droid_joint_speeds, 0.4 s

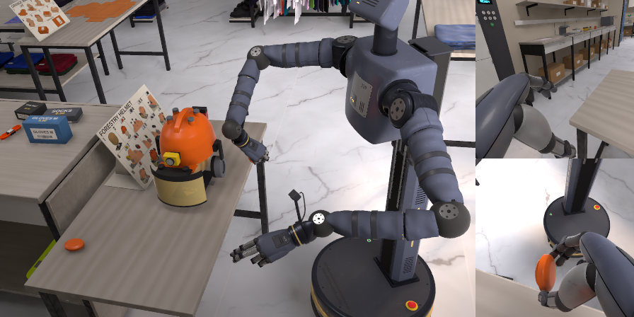R joints 85 34 -120 86 106 -84 -89, 428 -267 83, 0 -56 -83, -83 46 -32, 50, tips 15 13 125, 24 80 126, 6 75 125, -10 41 63, -21 40 56. L joints 20 68 -40 107 0 -28 108, 599 342 197, 56 -39 -74, -82 -41 -40, 88, tips 15 4 125, 24 -98 126, 7 -99 125, -10 -40 66, -21 -39 59. Torso joints 736. Base. Camera 749 1227 1163, -13 -80 -58, -97 23 -9

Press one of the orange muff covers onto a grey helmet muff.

[-0.08, -0.58, -0.12, -0.50, 0.01, -0.53, -1.02, 0.64, 0.000, 0.000, 0.000, 0.000, 0.000, 0.000, 0.000, 0.000, 0.000, 0.000, 0.000, 0.000, -0.001, -0.003, 0.003, 0.00, 0.00, 0.00, 0.00, -0.01, 0.00, 0.00, 0.08, 0.000, 0.000, 0.000, 0.000, 0.000, 0.000, 0.000, 0.000, 0.000, 0.000, 0.000, 0.000, 0.000, 0.000, 0.000, 0.002, 0.000, 0.000, 0.000]
